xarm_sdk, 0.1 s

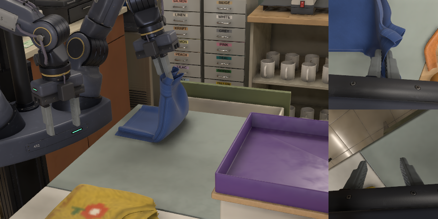R 431 -119 288, 0 0 -100, 1 100 0, 59. L 458 192 324, 25 11 -96, 87 41 28, 7. Base. Camera 1351 -613 760, -69 61 -40, 68 74 -4
right.set_servo_cartesian([431.5, -119.4, 287.7, 180.0, 0.1, 179.6])
right.set_gripper_position(456)
left.set_servo_cartesian([457.9, 191.6, 324.3, 163.8, 0.2, 114.9])
left.set_gripper_position(52)
base.move(0.0, 0.0, 0.0)

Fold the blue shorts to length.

right.set_servo_cartesian([431.9, -119.5, 287.5, 180.0, 0.1, 179.6])
left.set_servo_cartesian([434.7, 179.3, 325.4, 160.7, 0.0, 114.9])
left.set_gripper_position(34)
